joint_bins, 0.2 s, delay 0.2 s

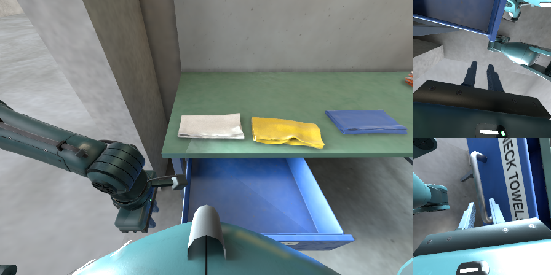R joints -14 70 -75 120 -81 -40 43, 183 -201 684, 68 46 -57, 64 1 77, 32. L joints 101 41 -115 144 80 -73 12, 252 133 874, 0 -1 -100, -100 1 0, 24. Torso joints 360. Base. Head 0 45. Camera 111 0 1290, 71 0 -71, 0 -100 0

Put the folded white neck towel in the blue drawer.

122 142 126 135 111 119 140 74 128 128 128 128 128 128 130 55 128 128 128 128 128 128
